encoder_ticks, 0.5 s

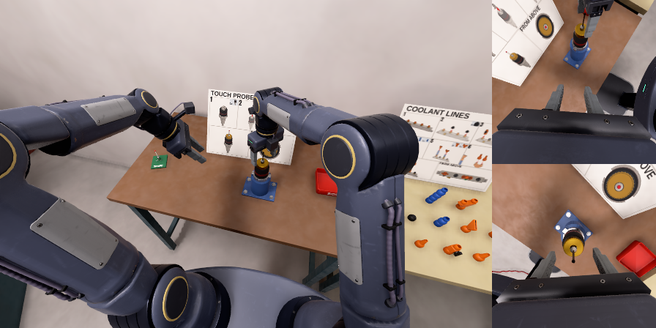R joints -40 52 -16 69 -5 71 167, 518 37 214, 0 0 -100, 69 -73 0, 73. L joints 6 9 -6 103 13 57 95, 445 235 272, 22 -46 -86, -91 -42 0, 40. Torso joints 534. Base. Head 10 50. Camera 48 15 743, 63 11 -77, 18 -98 0
1592,2634,1861,2830,1988,2854,3953,73,2114,2149,1983,3225,2194,2701,3134,40,534,0,0,2048,2166,2622

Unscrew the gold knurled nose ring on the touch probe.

1560,2673,1785,2847,2058,2808,3945,56,2114,2149,1983,3225,2194,2702,3134,40,534,0,0,2048,2166,2622
